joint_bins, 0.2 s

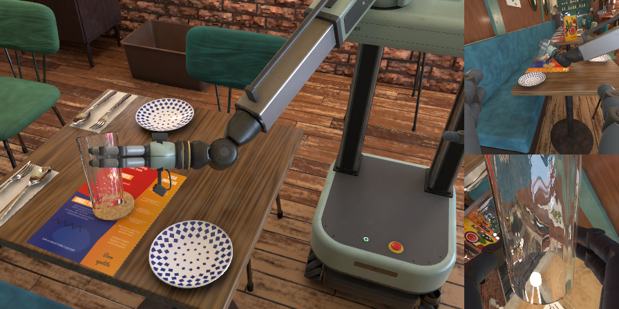R joints 21 65 256 54 50 -101, 745 -599 142, 50 -85 13, 65 47 59, 66, tips 0 -43 145, 12 38 146, -12 41 147. L joints 12 75 132 86 -88 -27, 626 41 233, 22 -97 -7, -96 -20 -21, 126, tips 0 75 145, 12 -74 147, -12 -74 147. Torso joints 637. Camera 1268 -106 687, -72 -29 -63, -36 93 -2

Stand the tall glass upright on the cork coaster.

128 127 129 128 129 78 103 128 128 128 128 128 128 128 128 128 128 128 128 128 128 128 255 128 128 128 128 128 128 128 128 128 128
